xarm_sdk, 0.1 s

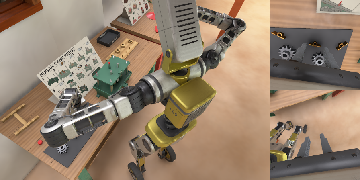R 331 -320 307, 0 0 -100, 43 -90 0, 30. L 321 401 51, 0 0 -100, 28 -96 0, 50. Base. Camera -267 455 975, 49 -38 -79, -56 -83 5
right.set_servo_cartesian([330.9, -320.1, 307.5, 179.8, -0.2, 25.8])
right.set_gripper_position(230)
left.set_servo_cartesian([320.9, 401.4, 50.7, 180.0, 0.0, 16.3])
left.set_gripper_position(384)
base.move(0.0, 0.0, 0.0)

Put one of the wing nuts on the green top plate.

left.set_servo_cartesian([321.9, 401.1, 42.7, 179.9, 0.0, 16.3])
base.move(0.1, 0.0, 0.0)
